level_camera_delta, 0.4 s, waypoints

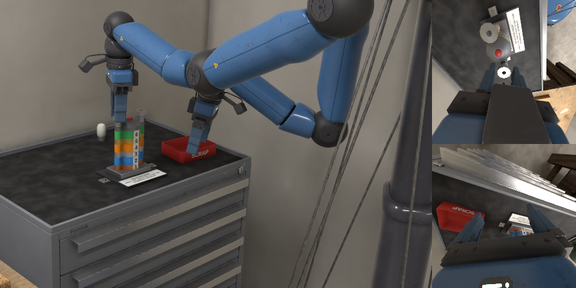R -10 607 1648, -19 98 3, -22 -1 -98, 94. L -214 532 1619, 0 100 0, 32 0 -95, 37. Base. Camera 705, 2 35 94, 100 -6 0

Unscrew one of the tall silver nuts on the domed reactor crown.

R500500500 L500501500500576500479 B500500500
